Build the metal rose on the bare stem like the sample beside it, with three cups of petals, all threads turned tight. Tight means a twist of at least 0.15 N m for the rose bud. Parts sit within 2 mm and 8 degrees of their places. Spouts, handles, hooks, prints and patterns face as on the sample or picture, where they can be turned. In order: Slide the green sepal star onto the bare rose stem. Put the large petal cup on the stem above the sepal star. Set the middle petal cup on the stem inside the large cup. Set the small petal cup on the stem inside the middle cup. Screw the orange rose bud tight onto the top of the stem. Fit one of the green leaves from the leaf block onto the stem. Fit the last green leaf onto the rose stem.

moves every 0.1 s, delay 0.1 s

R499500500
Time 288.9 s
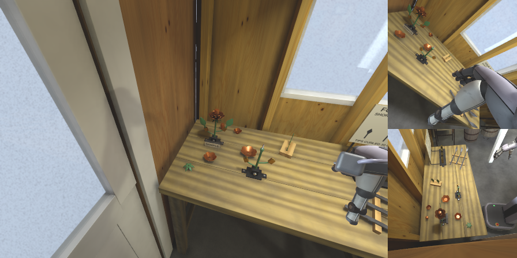C537 R561563288500600500546500589080t513490603i518589604m503590605r489590602e594543210 E527537

Rm500499500
Ri498500500m500484499r500491501
Ri496500500m500463488r500464495
R499499501i496500500m501453468r502447473
Ri497500500m502465463r502458456
Rm501485474r502482464
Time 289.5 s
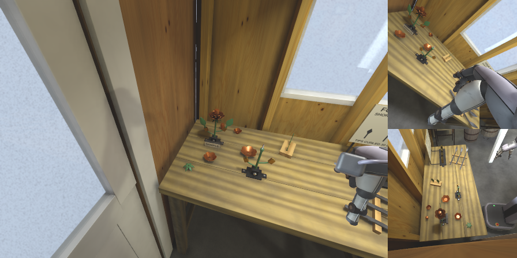C537 R561563288500600500546500589068t513490603i514589604m504551592r489552595e594543210 E527537

Rr501497482
Rm500499495r500499494
Rm500500496r500500495
B501498503
B504493511
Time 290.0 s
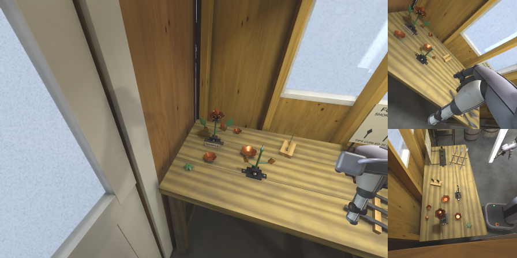C537 R561562288500600500546500589060t513489603i513589604m505536563r491534556e594543210 E527537

B509486522
B514479533
B519473543
B523468553
B527463562
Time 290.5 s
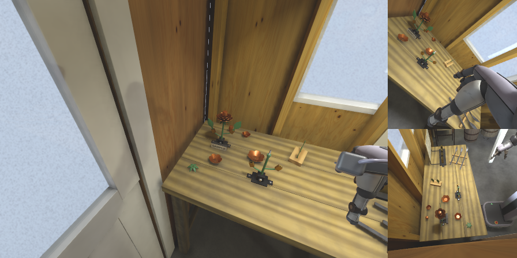C537 R561562288500600500546499589061t513489603i513589604m505537563r491534555e595543210 E527537

B531459569
B533455574
B535453578
B536452581
B537451582
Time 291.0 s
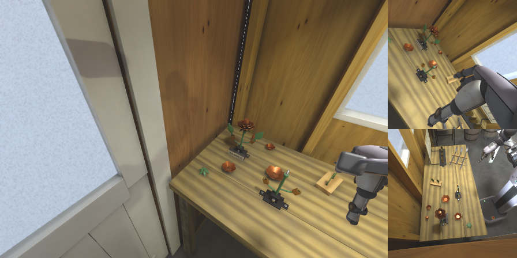C537 R561562288500600500546500589061t513489603i513589604m505537563r491534555e590543207 E527537

B536451581
B535453579
B534455575
B531458570
B528462563
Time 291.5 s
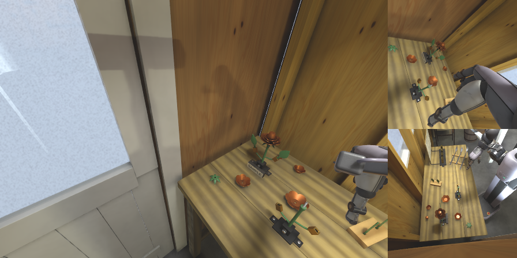C537 R561563288500600500546500589061t513489603i513589604m505537563r491534555e593543210 E527537

B524467556
B520472547
B515478536
R497499499 B511484525
B506491514
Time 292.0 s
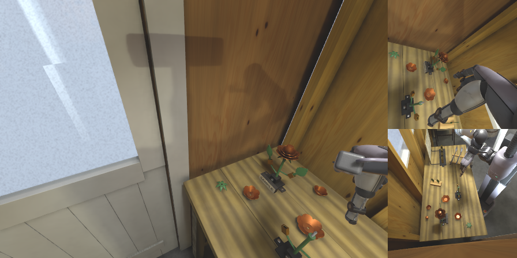C537 R561563288500600500546500589061t513489603i513589604m505537563r491534555e592543209 E527537

hold
hold
hold
hold
hold
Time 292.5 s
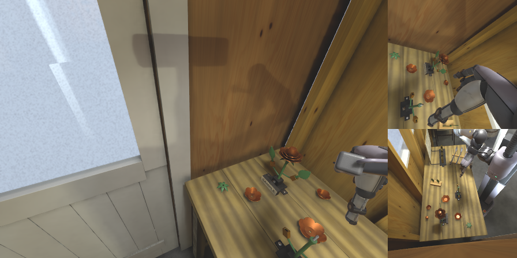C537 R561562288500600500546500589061t513489603i513589604m505537563r491534555e594543210 E527537

hold
hold
hold
R498500502500499500500
R495504508499495500500
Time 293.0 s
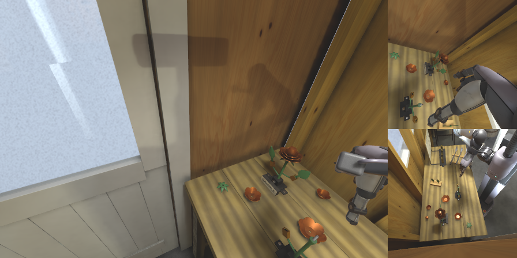C537 R561562288500600500546500589061t513489603i513589604m505537563r491534555e594543210 E527537

R487512520498488500500e497494511
R478523535496478501500e493489520
R470533548496470501500e489485529
R466541556498465502500e487485535
R466545558501464502500e486487538
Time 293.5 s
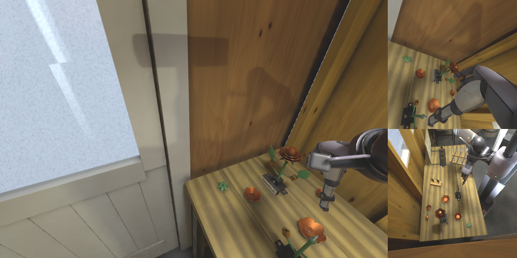C537 R556568296500600497529503596061t513489603i513589604m505537563r491534555e592540215 E527537

R470544553503467501500e486489537
R476538544504473500500e487492532
R483527531504481500500e490495523
R490516518
hold
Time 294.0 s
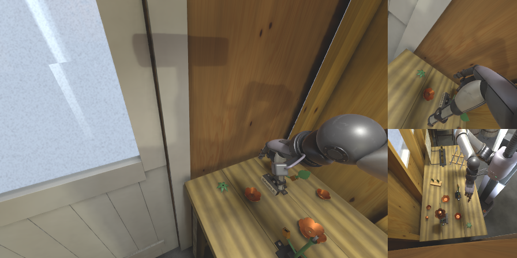C537 R545584316500600498487502599061t513489603i513589604m505537563r491534555e587536228 E527537

hold
R498501501501499500500
R498500500
hold
E499500
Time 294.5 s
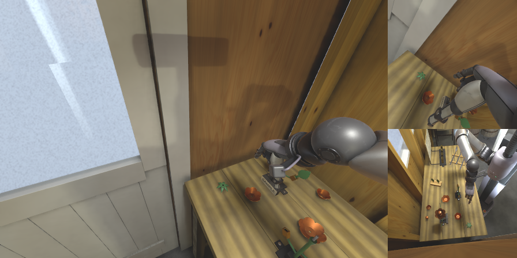C537 R545585317500600500484500599061t513489603i513589604m505537563r491534555e586536230 E527537

R499499500 E485504
E459511
E425521
E392530
E369537
E359539
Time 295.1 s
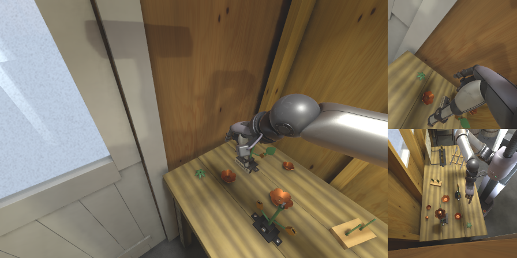C540 R527584325500600500466500594061t513489603i513589604m505537563r491534555e585534246 E516540

E363538
E382533
E413524
E449514
hold
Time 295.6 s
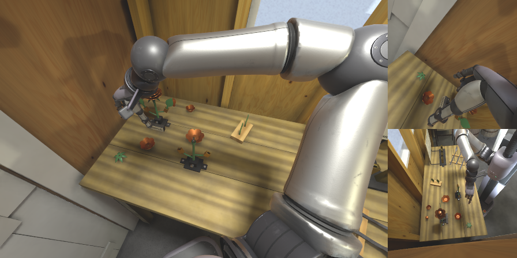C552 R455580321500600500412500547061t513489603i513589604m505537563r491534555e550530301 E474551

hold
hold
hold
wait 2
R497503499t500505501i500495501
R494507500t500512501i500489501
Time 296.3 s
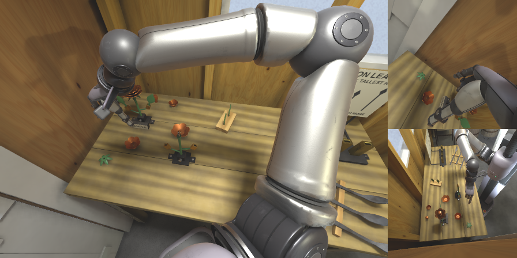C553 R448579318500600500408500539060t513490603i513588604m505537563r491534555e544530306 E469553

R487518501t500513501i500486501
R480529502t500510500
R472542502t500512501i500488501m500500499
R466552503t500503500i500497500e458507510
R461558502t500511499i500490499e450511511
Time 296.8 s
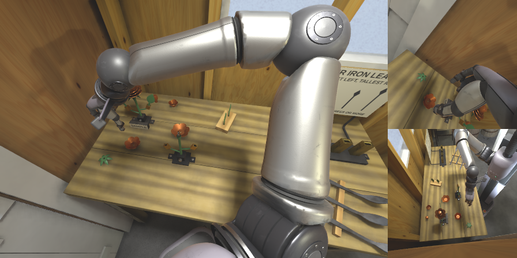C553 R441589319500600500408500539033t513507605i513570606m505537562r491534555e538530307 E469553

R457560502t501523496i502478496m501500497r500500498
R453558503500500501500t500498500i500503500m500500501r500500501
R450556504i499511501r500500501
R449556505m500500502
R452557505500499501500e443537503
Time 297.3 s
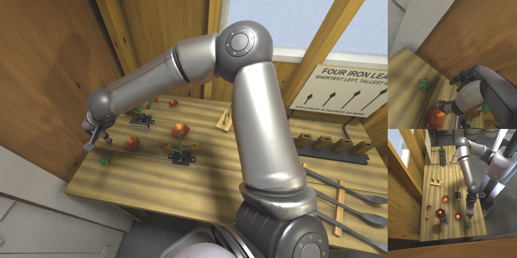C553 R425611320500600500408500539029t513511605i513569606m505537562r491534556e517535311 E469553

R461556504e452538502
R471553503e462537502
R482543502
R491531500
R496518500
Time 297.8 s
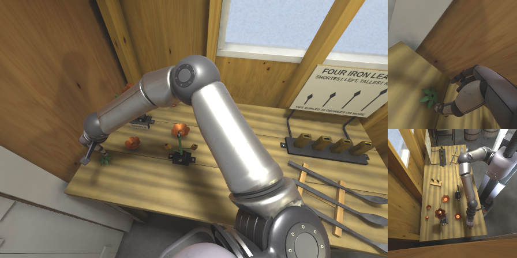C553 R412632322500600499408500538034t513508605i512571606m505537563r491534556e499549312 E469553

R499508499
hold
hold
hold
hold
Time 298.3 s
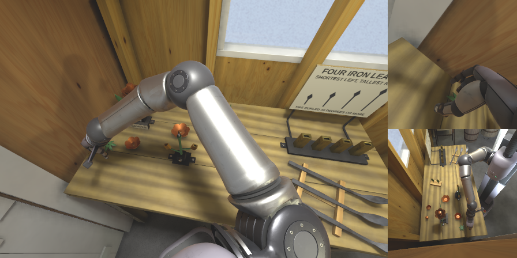C553 R411635322499600500408500538034t513508605i512571606m505537563r491534556e497551312 E469553

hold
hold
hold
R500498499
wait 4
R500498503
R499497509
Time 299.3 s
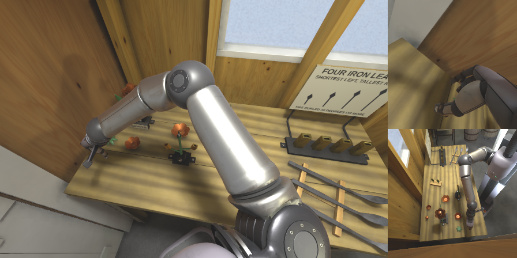C553 R411635322499600500408500538034t513508605i512571606m505537563r491534556e497551312 E469553

R499496520
R498497531500499500500
R497497542
R496497549500498500500
R497499547
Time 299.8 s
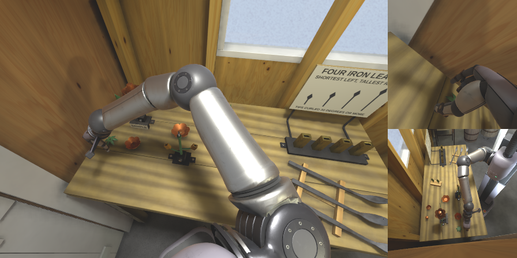C553 R411634329500600500407500538034t513508605i512571606m505537563r491534556e499555314 E469553

R498501539
R499503526
R499504514
hold
hold
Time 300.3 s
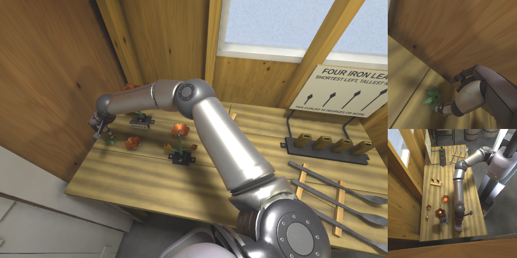C553 R410634344500600499407500537034t513508605i512571606m505537563r491534556e499565316 E469553

hold
hold
R500503499
R501507499
R501514499
R501519499
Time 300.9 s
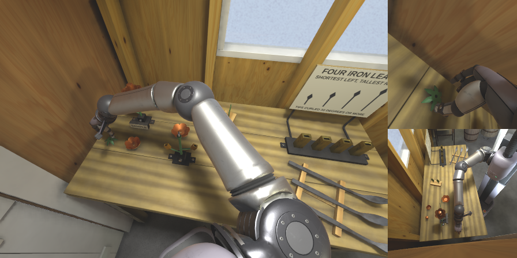C553 R410636345500600500407500537034t513508605i512571606m505537563r491534556e499566317 E469553

R501523499e498514500
R501524499e499516500
R501521499
R500516499
R500510499
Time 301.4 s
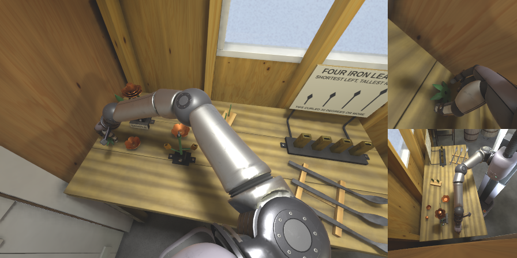C553 R410644345500600499407500537034t513508605i512571606m505537563r491534556e498571317 E469553

hold
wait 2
Rt500504500i500497500
Rt500512500i500489500
hold
Rt500504500i500495500
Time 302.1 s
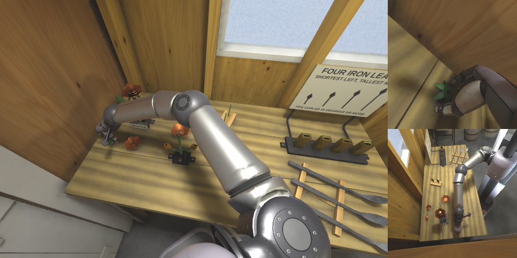C553 R410645345499600500407499537032t513508605i512569606m505537563r491534556e497572317 E469553

Rt500507499i501495499m500500499r500500499
Rt501512498i502490498m500500497r500500497
R500503499t501515498i502488498
R500498499t501514498m500500497
R500491499t501512498i500493499m500500497r500500498
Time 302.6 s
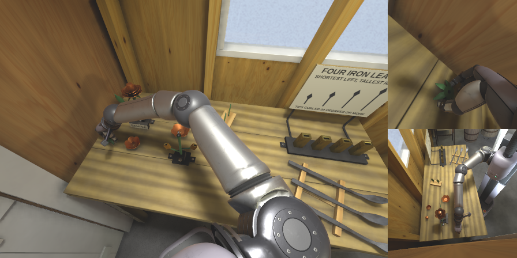C553 R410645345500600500407500537018t513516604i514558605m505537561r491534554e497572317 E469553

R501480499i500494499r500500498
R505467498m500500497r500500498
R516457493t500502500i499500500r500500498
R528450489t499501500i499502501m500500498r500501498e534455506
R541450484t499500500i499503501e546449505
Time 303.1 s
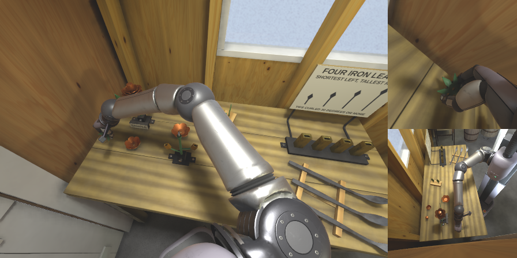C553 R412638344500600500407500537004t514527603i514550603m505537556r491534550e500566317 E469553

R551452480t500499501m500500501r500501500e554451503
R557456477500499500500t500498501i500502501m500500502r500500502e560455499
R560458476500497500500t500499500m500500503e565463497
R560459475500490500500t500495501i500505501m500500503r500499505e570477497
R560459476500484500500t500495500i500505500e574491497
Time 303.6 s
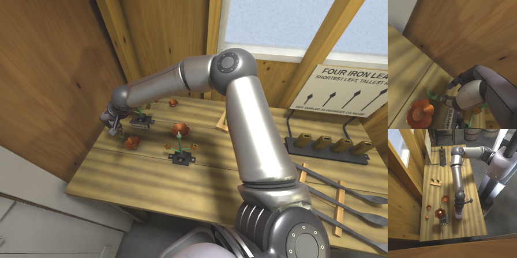C553 R430620338499600500407499536008t513525604i513554605m505537557r491535551e520548318 E469553

R551464479500482499500m500500502r500499504
R534475486500486499500m500500502
hold
R505495496m500500502
hold
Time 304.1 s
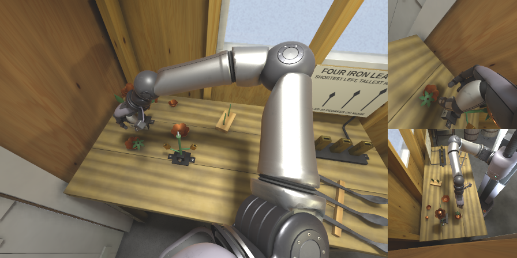C553 R447608332499600501402499519015t513520604i513559605m505536560r492534556e541546317 E469553

hold
Rm500500501
R499500499t500493500i500506500
R498503501500498501500t500487500i500512500
R497508505500494502500
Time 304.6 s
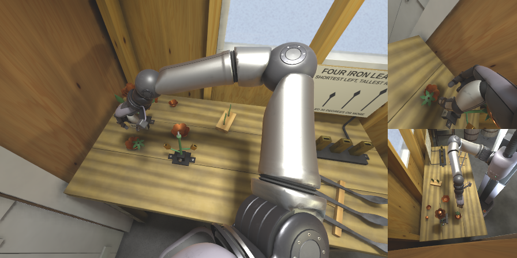C553 R447608331500600500402500518017t513519604i513561605m506536562r492534556e542546317 E469553

R496517510499488503500
R494526514499482504500
R493535515499478506500
R492540514499476507500
R493543513499476507500
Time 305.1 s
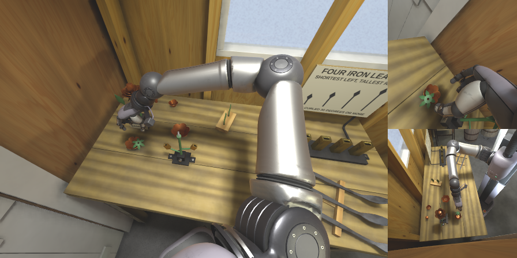C553 R446613334497600499400497505034t513507604i513571605m505536562r491534556e541555321 E469553

R495542510500477507500
R496535506500482506500
R497526502500487505500
R498515500
hold
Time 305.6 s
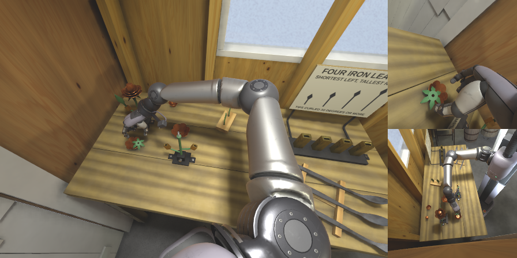C553 R444630339489599495404488475034t513507604i513571605m505536562r491534556e537571324 E469553

hold
hold
hold
R499503499
R498507499501500499500
R497513498
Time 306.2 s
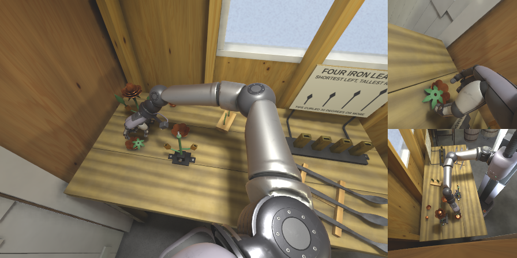C553 R443632339488599495405487472034t513507604i513571605m505536562r491534556e537573324 E469553

R497518498
R496521498
R496522498
R496519498
R497516498501500499500e495509500
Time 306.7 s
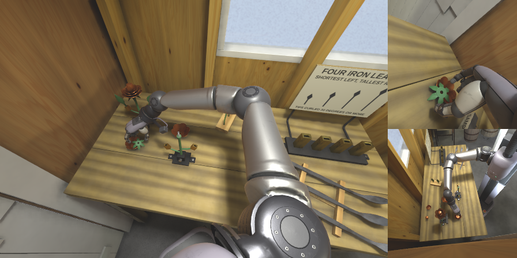C553 R442638339488599495405488472034t513507604i513571605m505536562r492534556e535576324 E469553

Re497507500
hold
hold
hold
hold
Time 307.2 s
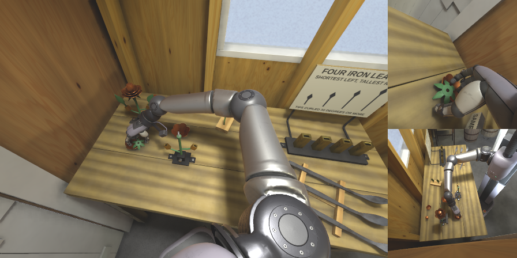C553 R442643338489599496405489472034t513507604i513571605m505536562r491534556e534578324 E469553

Rt500506500i500495500
Rt500512500i500488500
Rt500506500i500496500r500500499
Ri500498500
Rt500503500i500496500
Ri500495500
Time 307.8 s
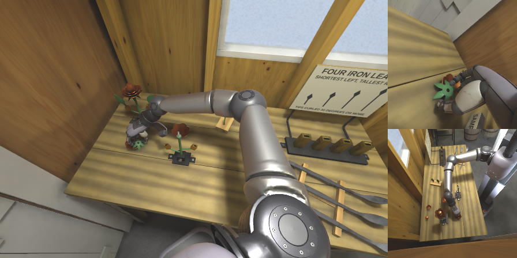C553 R442643338489599496405489472023t513515604i513564605m505536562r492534555e534578324 E469553

Rt500504500r500500501
Rt500502500i500498500
Rt500505499i500494499m500500498r500500499
Rt500503499i500496499m500500497r500500497
Rt500505499i500495499
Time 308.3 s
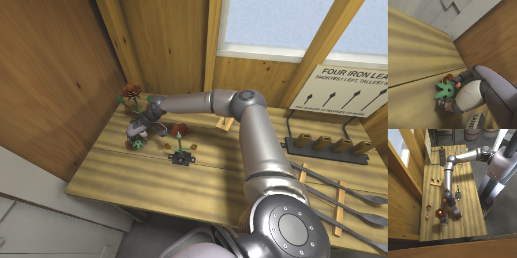C553 R442643338489599496405489472015t513519604i513557605m506536561r492534555e534578324 E469553

R500495498t500503500m500500497r500500498
R500490498r500500498
R500483499t500503500m500500498r500501498
R499478499
R499477499
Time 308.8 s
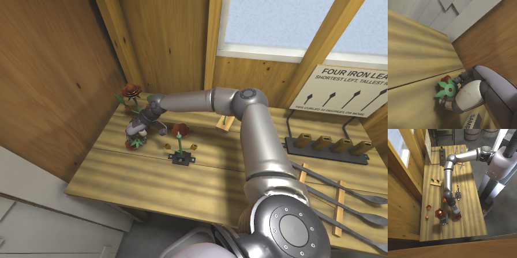C553 R442640338489599496405489472012t513521604i513555605m506536557r491534551e534577324 E469553

R499480498i500498500
R500487498t500502500
R500492499t500501500i500499500m500500501r500500501
hold
Rt500501500i500500501m500500502r500500502
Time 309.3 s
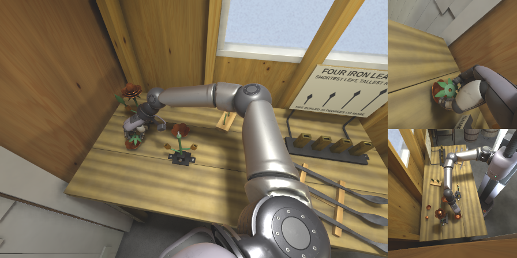C553 R442634338489599496405489472013t513520604i513556605m506536558r491534551e535574324 E469553

hold
Rm500500502
R499499498t500501500i500499499
R497499496500501500500r500500501
R495500492499502499500
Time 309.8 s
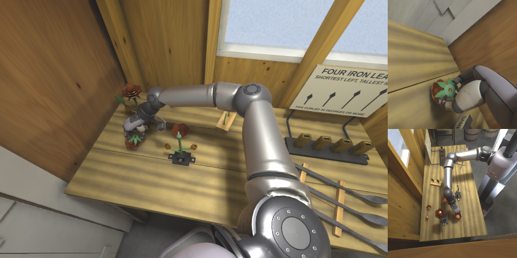C553 R442634338489599496405489472014t513520605i513556605m506536560r491535553e535573324 E469553

R490500486498504498500m500500501
R485499480498506496500
R481499474497507495500
R479500471497508494500
R479501470497508494500e477484498
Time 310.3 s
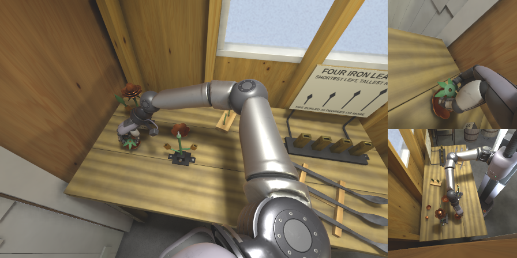C553 R437634332493600494403492479014t513520605i513556605m506536561r491534554e532570324 E469553

R479503470497509494500e475484497
R480508472497508494500
R482513475497507495500
R487518482498505496500r500499501
R492520488
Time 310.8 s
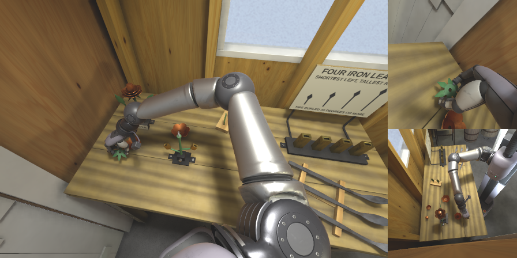C553 R431636323499600491401498488014t513520605i513556605m506536561r491535554e522565323 E469553

R496520494500502499500
R498518497
R499514498
R499511498
R500507498t500501500
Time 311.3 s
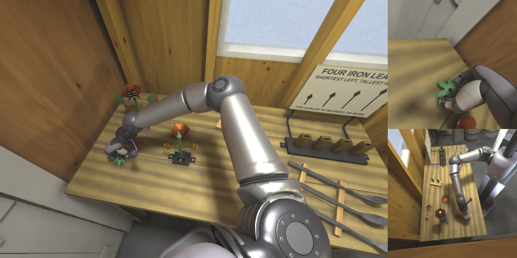C553 R429644320501599490400500492014t513520605i513556605m506536561r491534555e517566323 E469553

R500504499t500499500i500501500
Rt500497500i500502500
Rt500496500i500504500
Rt500495500i500505500
Rt500489500i500512500m500500501
